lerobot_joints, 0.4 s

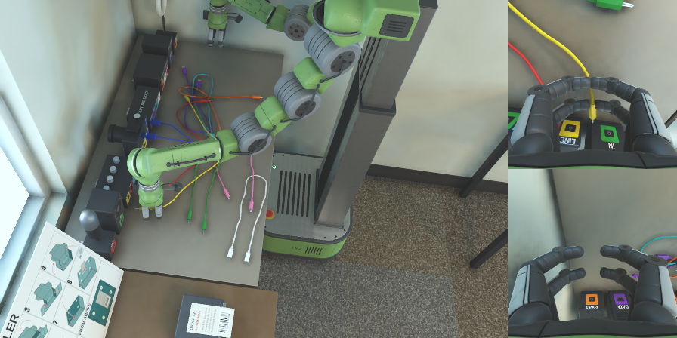R joints 11 -24 64 69 126 141 25, 443 -267 74, 0 0 -100, 0 100 0, 21, tips 18 -18 131, 18 18 131, -18 18 131, -18 -18 131. L joints 31 27 11 62 137 124 27, 523 463 23, 0 0 -100, -19 98 0, 0, tips 18 2 130, 18 -8 129, -18 -10 129, -18 11 129. Torso joints 692. Base. Camera 238 1164 1337, 0 -57 -82, -99 -11 8
{"right_j1.pos": 11.0, "right_j2.pos": -23.9, "right_j3.pos": 63.9, "right_j4.pos": 69.4, "right_j5.pos": 125.7, "right_j6.pos": 140.5, "right_j7.pos": 24.7, "right_grip.pos": 17, "right_thumb_x.pos": 18.4, "right_thumb_y.pos": -18.4, "right_thumb_z.pos": 130.6, "right_index_x.pos": 18.4, "right_index_y.pos": 18.4, "right_index_z.pos": 130.7, "right_middle_x.pos": -18.4, "right_middle_y.pos": 18.4, "right_middle_z.pos": 130.7, "right_ring_x.pos": -18.4, "right_ring_y.pos": -18.4, "right_ring_z.pos": 130.7, "left_j1.pos": 31.0, "left_j2.pos": 26.6, "left_j3.pos": 11.4, "left_j4.pos": 62.0, "left_j5.pos": 136.5, "left_j6.pos": 124.1, "left_j7.pos": 26.6, "left_grip.pos": 0, "left_thumb_x.pos": 18.2, "left_thumb_y.pos": 2.0, "left_thumb_z.pos": 130.0, "left_index_x.pos": 18.4, "left_index_y.pos": -8.3, "left_index_z.pos": 128.9, "left_middle_x.pos": -18.4, "left_middle_y.pos": -9.8, "left_middle_z.pos": 129.1, "left_ring_x.pos": -18.4, "left_ring_y.pos": 10.9, "left_ring_z.pos": 129.1, "t1.pos": 692.4, "forward.pos": 0.0, "left.pos": 0.0, "turn_left.pos": 0.0}

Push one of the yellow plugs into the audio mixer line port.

{"right_j1.pos": 11.0, "right_j2.pos": -24.0, "right_j3.pos": 63.9, "right_j4.pos": 69.5, "right_j5.pos": 125.7, "right_j6.pos": 140.5, "right_j7.pos": 24.7, "right_grip.pos": 16, "right_thumb_x.pos": 18.4, "right_thumb_y.pos": -18.3, "right_thumb_z.pos": 130.6, "right_index_x.pos": 18.4, "right_index_y.pos": 18.0, "right_index_z.pos": 130.2, "right_middle_x.pos": -18.4, "right_middle_y.pos": 18.0, "right_middle_z.pos": 130.2, "right_ring_x.pos": -18.4, "right_ring_y.pos": -18.0, "right_ring_z.pos": 130.2, "left_j1.pos": 31.4, "left_j2.pos": 25.2, "left_j3.pos": 13.9, "left_j4.pos": 63.5, "left_j5.pos": 134.8, "left_j6.pos": 128.7, "left_j7.pos": 22.6, "left_grip.pos": 0, "left_thumb_x.pos": 18.3, "left_thumb_y.pos": -17.7, "left_thumb_z.pos": 111.9, "left_index_x.pos": 18.4, "left_index_y.pos": 20.4, "left_index_z.pos": 104.4, "left_middle_x.pos": -18.4, "left_middle_y.pos": 20.1, "left_middle_z.pos": 104.4, "left_ring_x.pos": -18.4, "left_ring_y.pos": -19.2, "left_ring_z.pos": 103.7, "t1.pos": 692.4, "forward.pos": 0.2, "left.pos": 0.0, "turn_left.pos": 0.0}
